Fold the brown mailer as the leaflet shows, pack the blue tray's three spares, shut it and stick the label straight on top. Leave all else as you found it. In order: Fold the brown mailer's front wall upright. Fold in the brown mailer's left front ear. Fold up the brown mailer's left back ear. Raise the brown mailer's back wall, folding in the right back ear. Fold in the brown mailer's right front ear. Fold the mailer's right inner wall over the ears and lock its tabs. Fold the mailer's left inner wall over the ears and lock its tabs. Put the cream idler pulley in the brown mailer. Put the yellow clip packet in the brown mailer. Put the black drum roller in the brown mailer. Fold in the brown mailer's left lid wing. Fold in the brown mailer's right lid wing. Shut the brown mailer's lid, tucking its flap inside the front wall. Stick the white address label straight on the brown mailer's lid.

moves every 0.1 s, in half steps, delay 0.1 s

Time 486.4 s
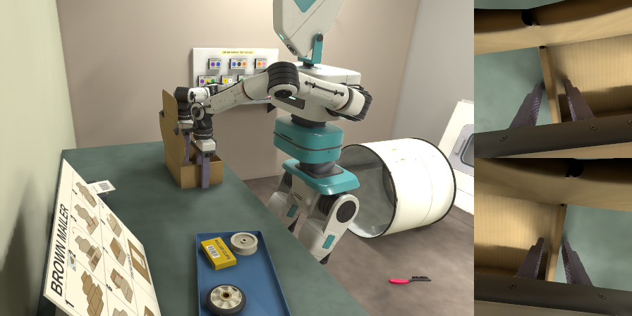C522 R452638581500600500460500592044e473583652 L475639528500600500459500591044e534539493

R500494500 L500492500
R503458501 L501454502
R504420502e487450498 L503412501
R504404502e485420502 L506394499
R502406508e490416506 L509400492500500500540
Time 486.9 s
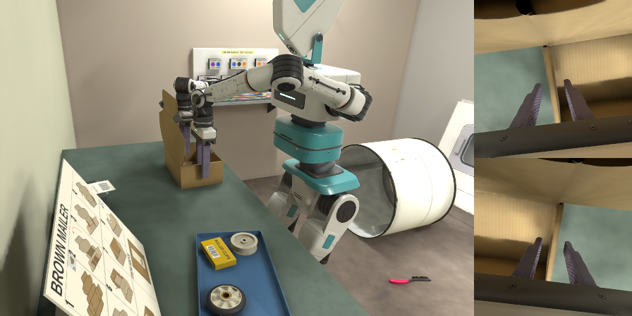C522 R452624581499600500460500592044e471572652 L476623528500600500459500591044e538531492

R492424533e500426528 L522428459500492500500
R480446556501502497500e508448544 L536458425498482501500
R480466552498514492500e512474539 L545476408498478501500e532482467
R483480538494526485500 L545486403498476501500e564486443
R485486533494530482500 L544494402498476504500e567498437
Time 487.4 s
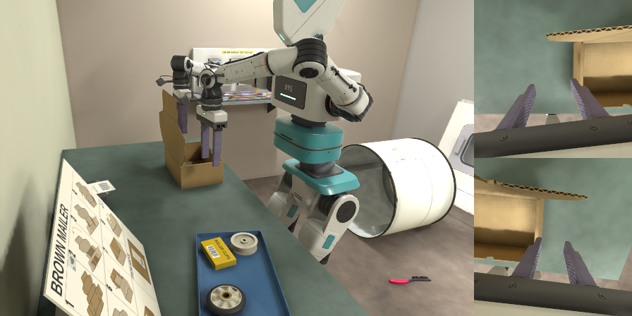C522 R449610591503600498467503594044e472561660 L484611511499600498448501585080e549523484

R486486532494532482500 L540500399498478504500e563514437
R487488533494532482500 L535506400497478502500e557526443
R486488532494532482500 L533510399497478502500e553536445
R487488529494532482500 L534512398498478501500e553536452
R487486529492532484500 L534512398497478499500e553540457
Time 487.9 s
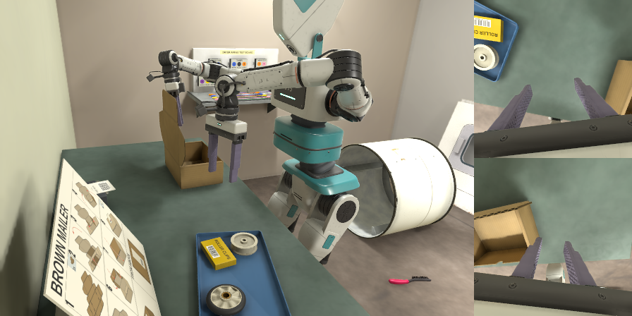C522 R444606601520597487501513599044e475561667 L496612480496600496429500570084e570530464

R486486527492532484500 L534510398496478500500
R485488525492532484500 L533510399497476502500
R484488519494530482500 L532510397497476502500
R485486514494530482497 L532512397497478502500e542534477
R484486508492532484500 L533512396497478502500e540532481
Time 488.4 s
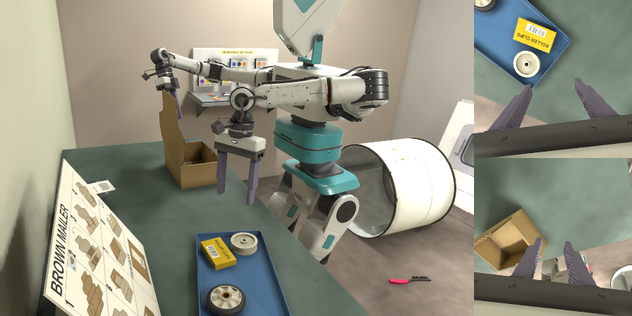C522 R440602607530592473533516593044e476561670 L506614452496600493415500553084e583539456

R481488504492532484500 L534510405497480502500e532520488
R479488501494532482500 L520506444497488502500
R478488494494532482500
R478488487492532484500 L497500499
R478488483492532484500
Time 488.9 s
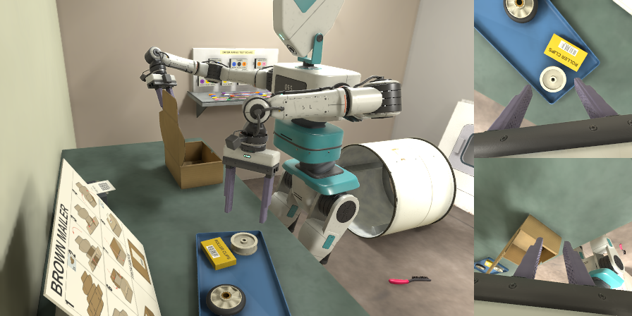C522 R434598606534584457563514576041e475561669 L510616439495599491410500544084e588542454

R476488479492532484500 L500500500
R477488477492530484500
R477488474494530482500
R476488472494532482500
R476488475492532484500
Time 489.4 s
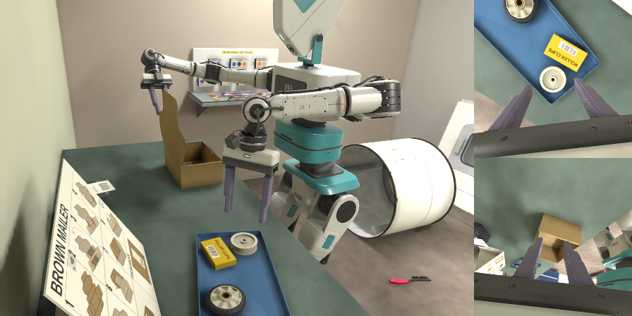C522 R428594599532575442585505553041e474562665 L510616439495599490410500544084e588542454

R478490476494530485500
R486494485497518490500
R495496496498506497500
hold
R500500500
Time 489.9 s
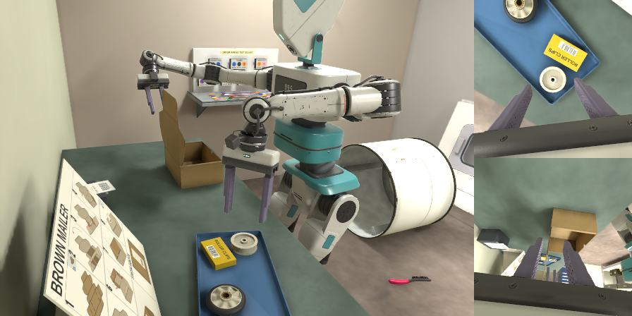C522 R425593596529571435592500540041e474563665 L510616439495599490410500544084e588542454

hold
hold
L501500502
R503500501 L503500501
L503500501
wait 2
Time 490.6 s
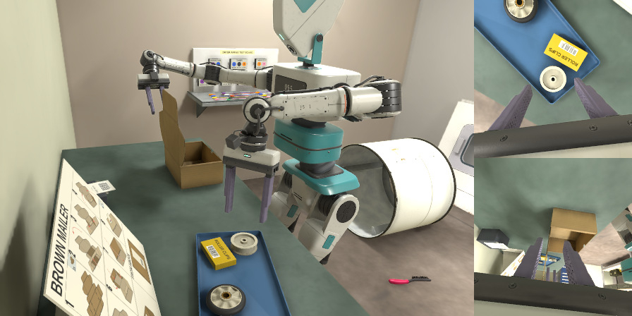C522 R425593596529571435591500540041e474563665 L511616439495599490410500544084e588542454

hold
L501534497
L500570496
L500582496
L499576498e491538493
L499562498e492532495
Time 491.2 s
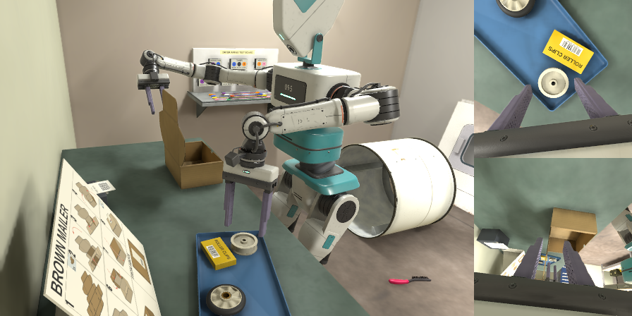C522 R425593596529571435591500540041e474563665 L511630439496599491410500545084e587549453

L502546499e496518498
L500524500
hold
hold
L500500500500498500480
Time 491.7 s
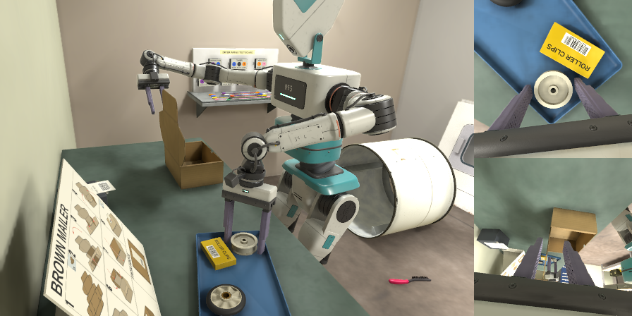C522 R425593596529571435591500540041e474563665 L511639438495599490410500544084e586551453

hold
hold
hold
hold
hold
L500492500500502500494
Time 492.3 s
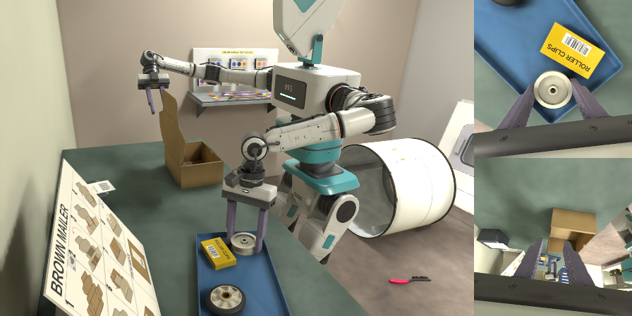C522 R425593596529571435591500540041e474563665 L511639438495599490410500544069e586551453

L500456500
L500418500500500500500
L501402502
L501408502e501466506
L500444500
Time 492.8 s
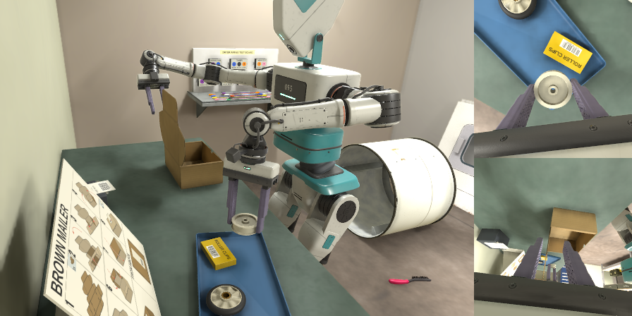C522 R425593596529571435591500540041e474563665 L511619438495599490410500544069e589545453

hold
hold
hold
L483494543500508500500
L468488587500516500500
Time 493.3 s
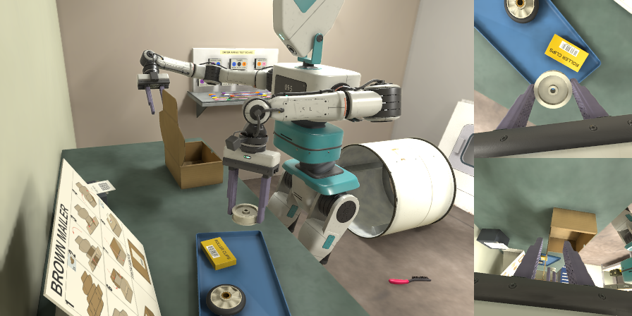C522 R425593596529571435591500540041e474563665 L511616439495599491411500545069e588544454

L464488603500518500500
L464488603500518500500e464478514
L466488602502520499500e457474518
L466486602502520499500e454478521
R500500500 L464488603503518501500e449484524
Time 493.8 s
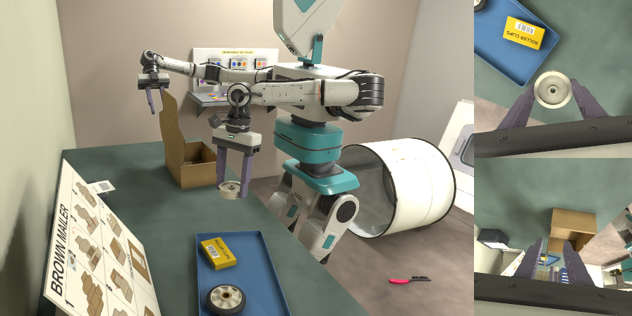C522 R425593596529571435591500540041e474563665 L500613467494599491420501560069e579539457

L462490600501518502500e445484528
L461492598500520500500e441486533
L456492598500520500500e436488538
L451494597503518501500e433490545
L447496595503518501500
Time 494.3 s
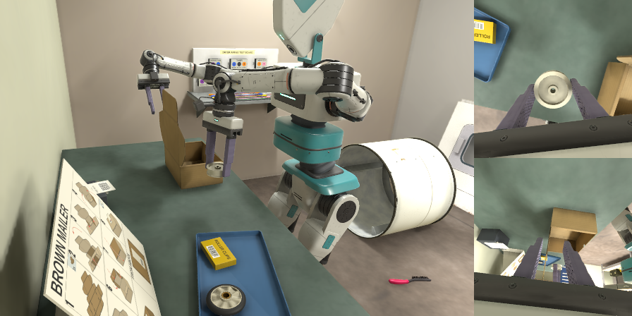C522 R425593596529571435591500540041e474563665 L489610495493599492433501574069e562535466

L446498593500520500500
L443498592500520500500
L442500590501520502500e437502566
L442500590501518502500e443502572
L442500590501518502500e445510575
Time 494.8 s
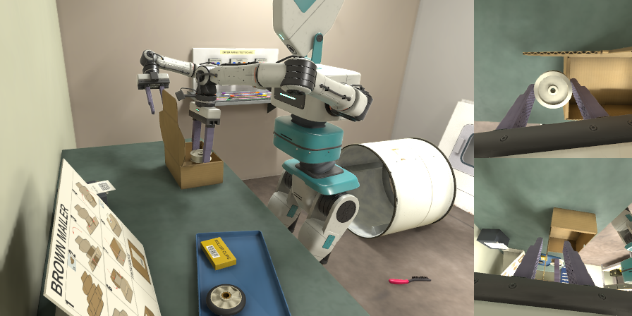C522 R425593596529571435591500540041e474563665 L471610523492600494449501586069e539535487

L445506587501518502500e450516576
L457534568499514503500
L471568545499510503500
L485592521
L496600505
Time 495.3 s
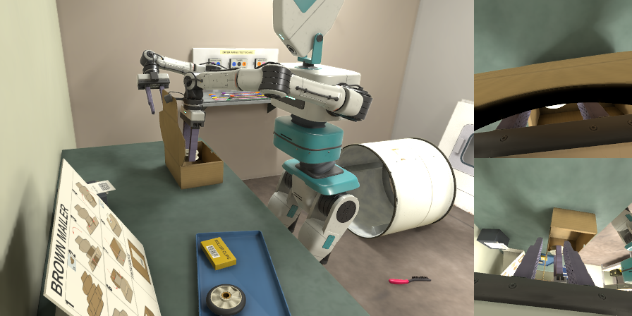C522 R425593596529571435591500540041e474563665 L461620539491599495459501591069e529541500

L500590500e493542497
L499572498500500500511e495530503
L500538500e498518501
L500512500e502508496
Le502498499
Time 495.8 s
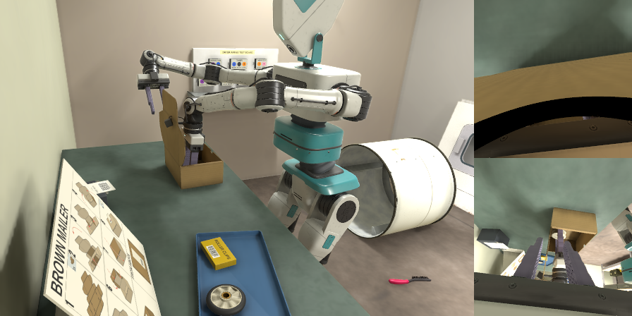C522 R425593596529571435591500540041e474563665 L461639539491599495459500591069e527552501

hold
L500498500
L500492500
L500454500
L500412500
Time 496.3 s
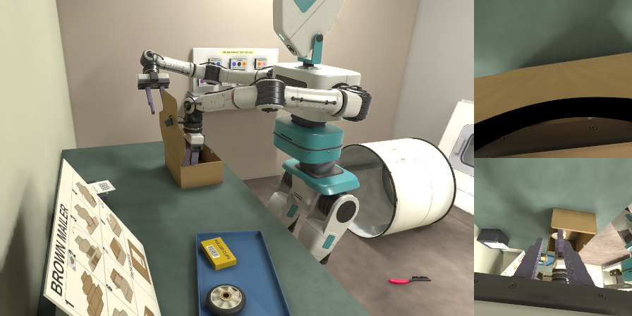C522 R425593596529571435591500540041e474563665 L461634539491599495459501591080e527550501

L502392499
L505398492e516448495
L522426466e527456467
L541456436e543466435
L552478415e554476419
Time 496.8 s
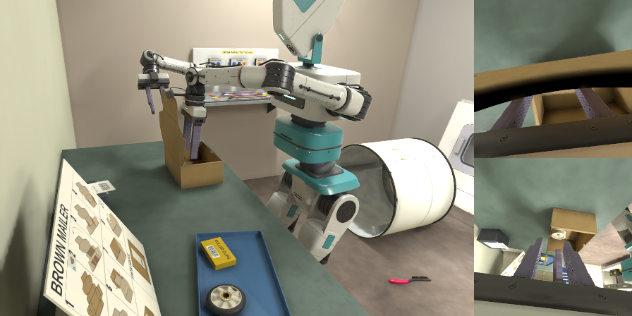C522 R425593596529571435591500540041e474563665 L466612532490599495459500591080e534537493

L556492411e560486417
L558500410e563494423
L558500410499498498500e566498428
L555498409e568502434
L554498407500498500533e569504440
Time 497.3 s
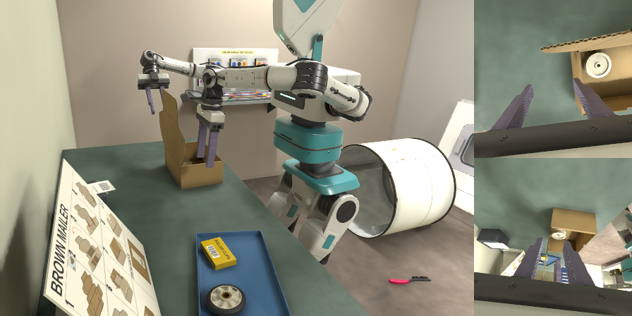C522 R425593596529571435591500540041e474563665 L482610507490599495458500591080e553536472

L547500404e569506447
L539502402e562514456
L527506397e552516466
L519508395499498498500e543516474
L509508394e533514480
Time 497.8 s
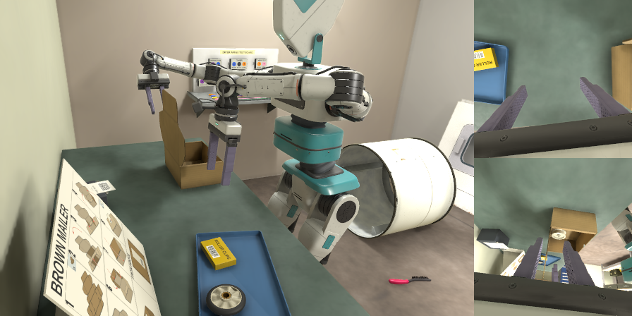C522 R425593596529571435591500540041e474563665 L492611479490599496457500590113e570539460

L506510394
L504512393499498498500
L504512393
L504510393
L505510395e501512497
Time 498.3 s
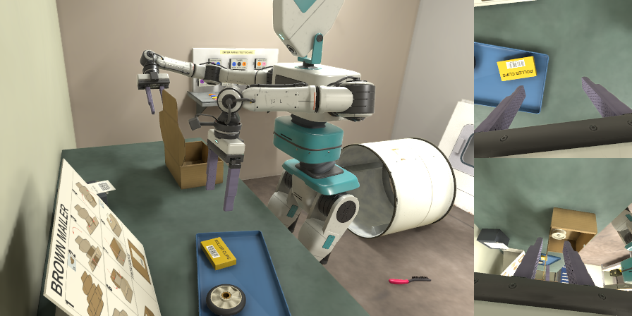C522 R425593596529571435591500540041e474563665 L493614449491600496456500590113e574545457

L503510396498498501500e491510501
L502508401e483514503
L501506439e488510503
L500502481
hold
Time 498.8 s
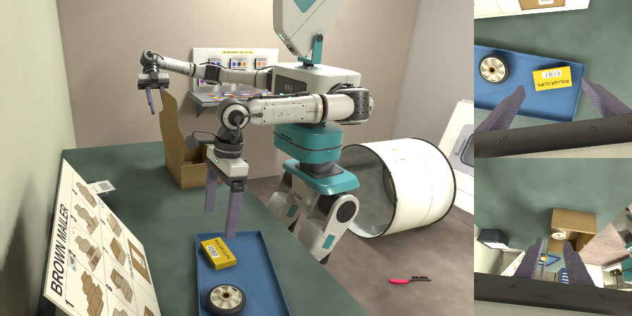C522 R425593596529571435591500540041e474563665 L494616430491599496456500590113e572547457

hold
L498534497
L497568495
L498582497
L499578498
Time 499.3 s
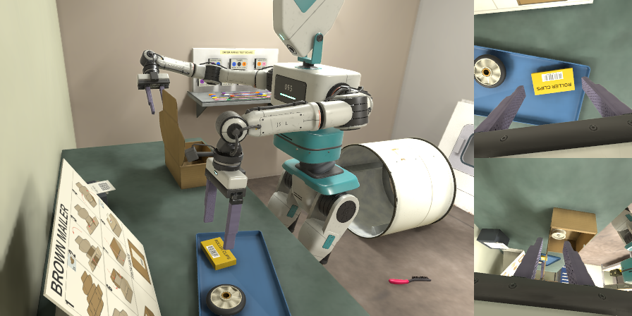C522 R425593596529571435591500540041e474563665 L494626429491599495456500590113e571551457

L500564500
L500544500e496512500
L500522500
L500506500
hold
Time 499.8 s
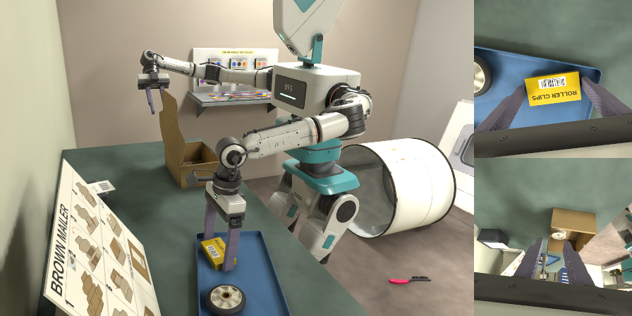C522 R425593596529571435591500540041e474562665 L494638429491599495455500590113e570556457

L500500500500500500483
hold
hold
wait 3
L500492500
L500458500500500500496
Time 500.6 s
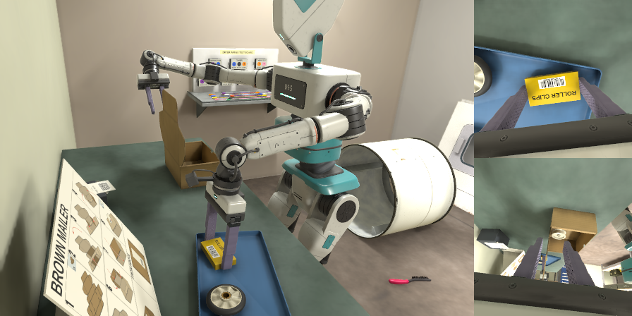C522 R425593596529571435591500540041e474563665 L494639429491599495456500590098e570556457

L498418501
L500400500
L500408500
L500444500e499474505
L500482500e498486504
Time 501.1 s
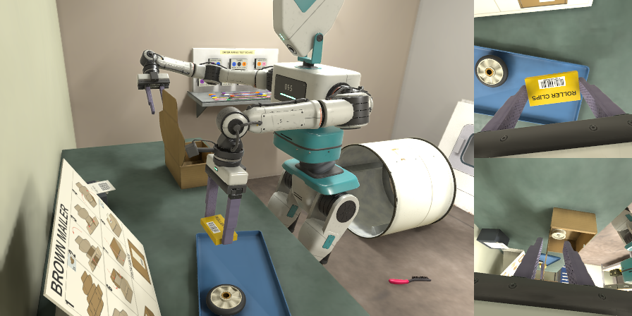C522 R425593596529571435591500540041e474563665 L494617429490599495455500590098e571548457

hold
hold
hold
L504496546
L512492593
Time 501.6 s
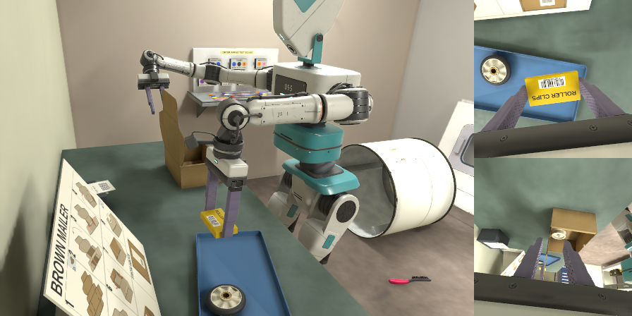C522 R425593596529571435591500540041e474562665 L494616430491599495455500589098e571547457

L515488610
L515488610502502499500e520484498
L514488608e513480502
L514490608e505480504
L515490610e497482507
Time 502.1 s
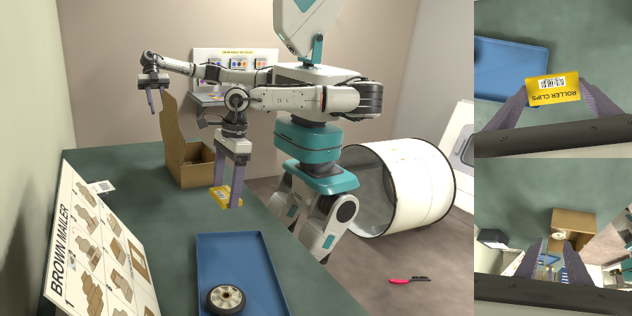C522 R425593596529571435591500540041e474563665 L498613463491599494456501590098e578542456

L512490609e489482509
L509488609502502499500e479482512
L507490610e470482516
L500492609e459480522
L488492608503502501500e447478532
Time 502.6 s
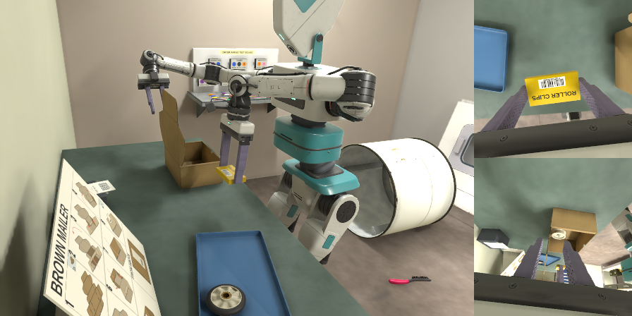C522 R425593596529571435591500540041e474563665 L500610493491599495457501590098e571537461

L475496606e436480541
L466498602e428484550
L457500600e423488558
L452500599500502500500e424492564
L451500597e429498568
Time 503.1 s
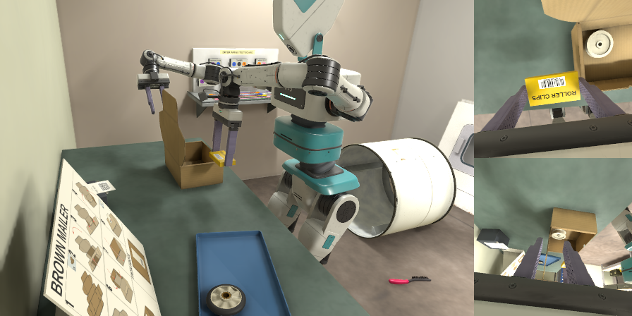C522 R425593596529571435591500540041e474562665 L489610522491599495458501591098e550532475

L454500598501502502500e436498573
L454498598e441500577
L454504595e445506580
L462534576e455520564
L472568551501502502500e465536542
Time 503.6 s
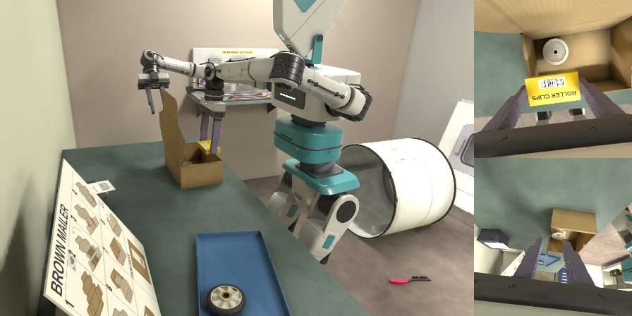C522 R425593596529571435591500540041e474563665 L478611546491599495459501591098e536533493

L487592524e475546520
L496600505e482546506
L501592497
L502572499500500500511
L502540499
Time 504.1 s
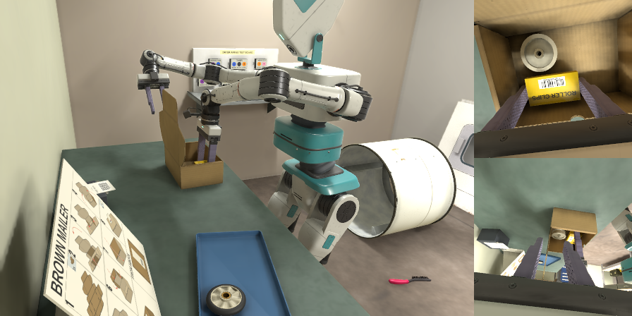C522 R425593596529571435591500540041e474563665 L475635550491599495459500591098e529544500

L500512500
hold
hold
hold
L499492498
L499454498
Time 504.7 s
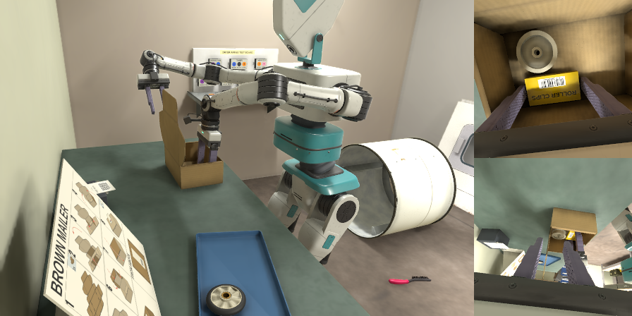C522 R425593596529571435591500540041e474563665 L475639550491599495459500591109e528547500

L500412500
L500394500e519444496
L503398493500500500500e520446495
L518424464499498503500e532458467
L533456431498498504500e545468438
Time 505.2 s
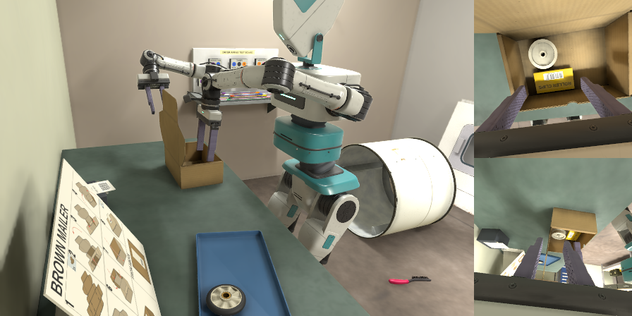C522 R425593596529571435591500540041e474563665 L475617550490599496459500591109e532536498

L543480412498498504500e554478426
L546494405498496504500e560488422
L546498405498496504500e566496423
L546498405498496504500e570498430
L547500404495496503500e575502434
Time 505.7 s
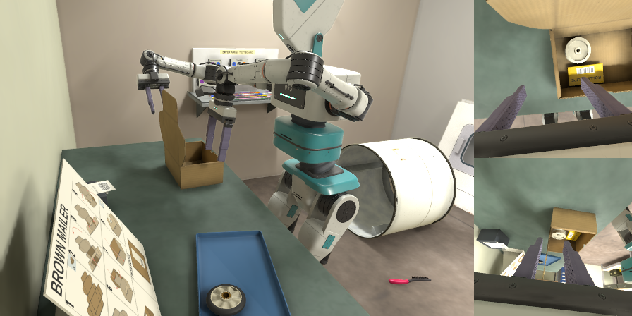C522 R425593596529571435591500540041e474563665 L488610524485599493457500590109e552531474

L546498402495498503500e578506439
L541498401498498504500e581510445
L535500400498496504494
L526502399496496505500
L516502395495496503500
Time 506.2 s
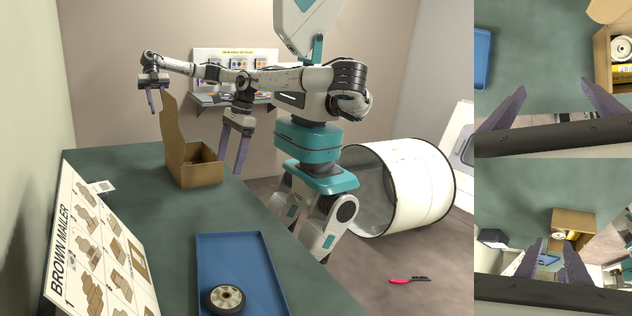C522 R425593596529571435591500540041e474563665 L499610500481598491454500589109e571534462

L508504393495496503500
L501506392496496505500e551520481
L498506392496496505500e545518485
L496504393496496505500e541520487
L496504393496496505500e532520490
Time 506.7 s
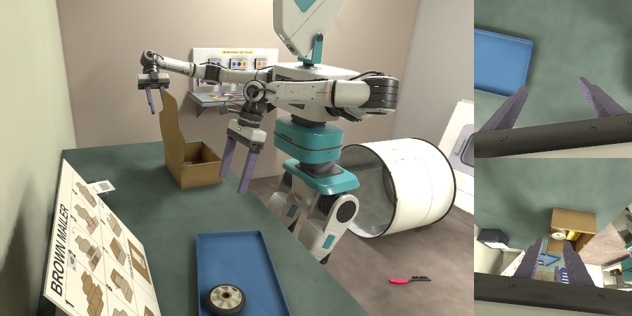C522 R425593596529571435591500540041e474563665 L501611470477597487451501587103e587540455

L497504394496496505500e528518492
L497504394497496507500e522516494
L496504393497498507500e516514495
L498506392496498505500e505512497
L496506393496496505500e499512498
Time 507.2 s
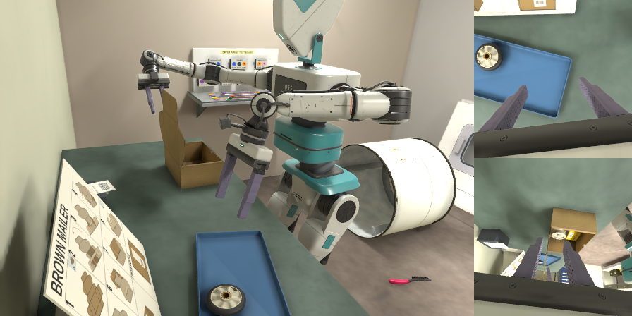C522 R425593596529571435591500540041e474563665 L501613437473595484449500586103e594546453

L496504393494496506500e495510499
L497504394494496506500
L497504394497496507500
L495506394497496507500
L495506394494496506500
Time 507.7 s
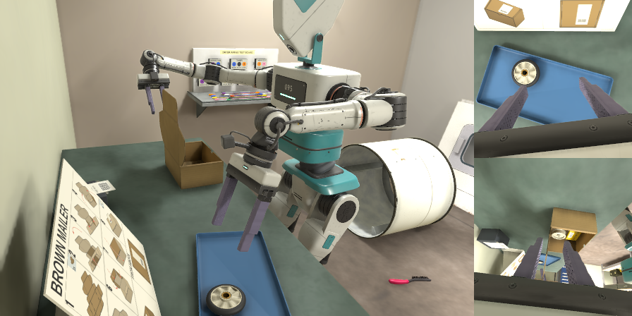C522 R425593596529571435591500540041e474563665 L501614410469593481446500584103e591549452

L496504400494496506500
L496502439
L498500480
hold
hold
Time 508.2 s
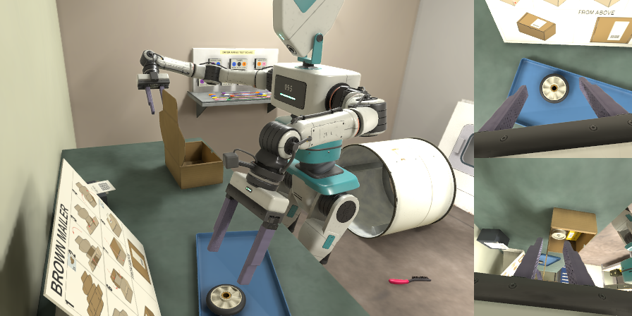C522 R425593596529571435591500540041e474563665 L501615390466591477444500583103e581553453

hold
hold
L496534498
L496568493e487524501
L496582493e485526502
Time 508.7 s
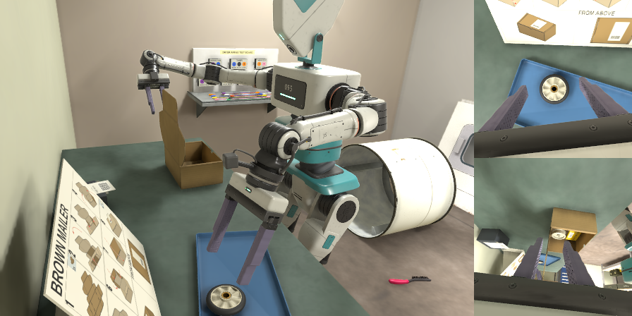C522 R425593596529571435591500540041e474563665 L500620390466591477444500583103e580555453

L497576495
L499564498
L500546500
L500524500
hold
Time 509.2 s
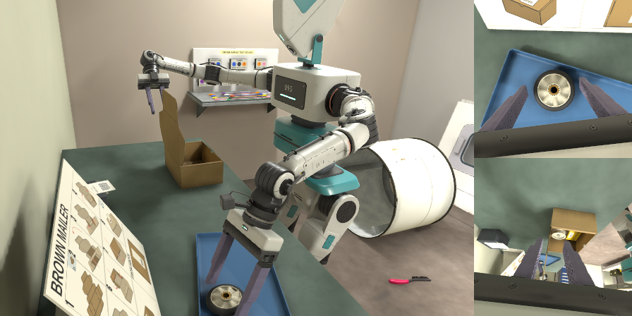C522 R425593596529571435591500540041e474563665 L500637389466591477444500583103e578562454

hold
L500498500500500500475
hold
L500500500
hold
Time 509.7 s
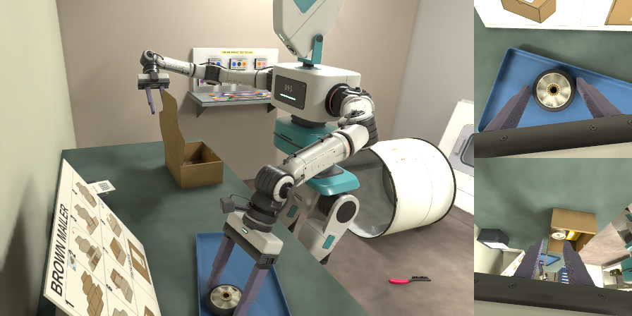C522 R425593596529571435591500540041e474563665 L500637389466591477444500583083e578562454

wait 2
L500494500500500500494
L500458500
L500418500
L501400502
L501406502
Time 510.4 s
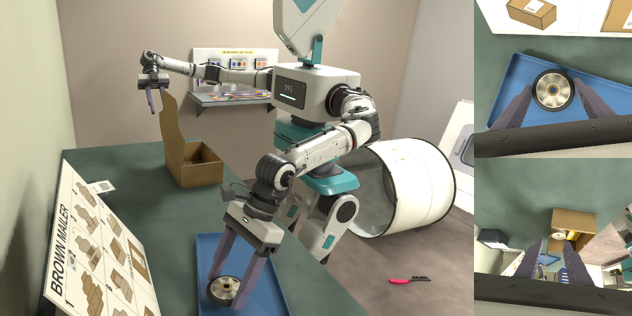C522 R425593596529571435591500540041e474563665 L500628389466591477444500583082e579558453

L500444500
L500482500
hold
L499500498
hold
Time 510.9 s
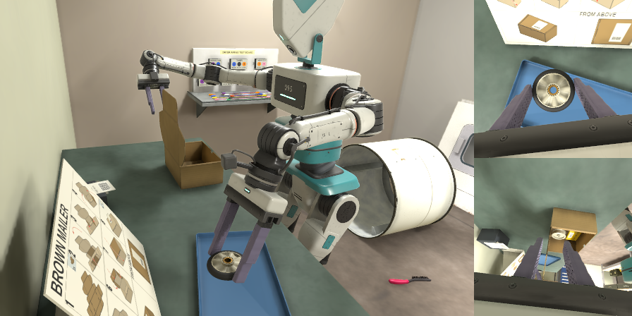C522 R425593596529571435591500540041e474563665 L500615389466591477444500583082e580553454

hold
L495498547500506500500e535484493
L493494593500512500500e560478487
L496492610500512500500e560480492
L493494609502512499500
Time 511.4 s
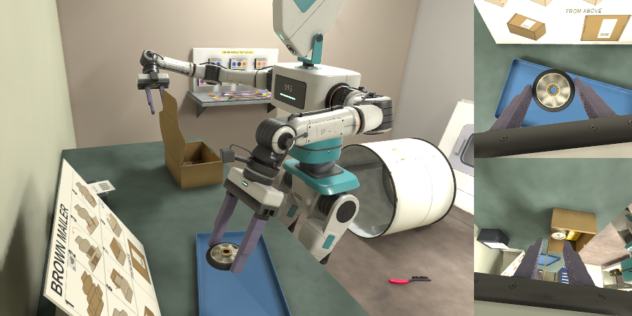C522 R425593596529571435591500541041e474563665 L499615399465591478448501585082e586551453

L492496607502514499500
L492494607502514499500
L493494609503512501500
L495494608502512499500e510488501
L494494606502514499500e501488502
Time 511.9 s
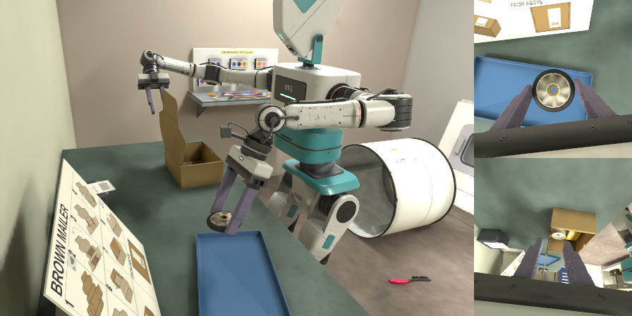C522 R425593596529571435591500540041e474563665 L496613432463591483459500591082e596548452

L492494607502514499500e495486503
L492496607502514499500
L492494607500512500500
L492494607503512501500
L492494607502514499500
